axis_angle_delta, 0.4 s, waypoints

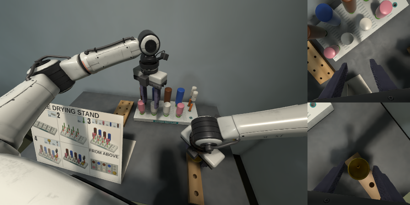R 376 -79 78, 21 -15 -97, -57 -82 0, 72. L 491 170 198, 0 0 -100, -26 -97 0, 58. Base. Head 20 44. Camera 147 28 560, 67 25 -70, 34 -94 0

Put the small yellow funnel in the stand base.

right position: 0.0 0.0 -0.1; rotation: 0.66 -0.75 0.10 0.1; gripper: 3.2
left position: 0.0 0.0 0.0
base: 0.0 0.0 0.0
head: -0.1 0.0
